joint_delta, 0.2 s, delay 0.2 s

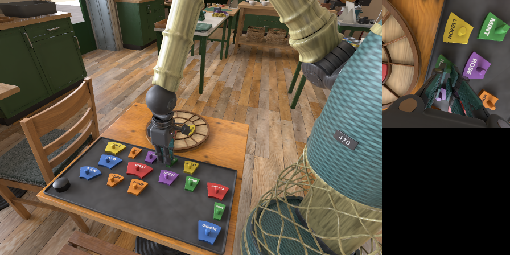R joints 140 17 7 119 -42 -27 71, 637 -263 786, 0 0 -100, 61 80 0, 12. Torso joints 527. Base. Camera 742 229 1299, -30 -74 -61, -93 36 3

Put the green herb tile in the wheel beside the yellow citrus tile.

R555516483519526471501488 B500500500
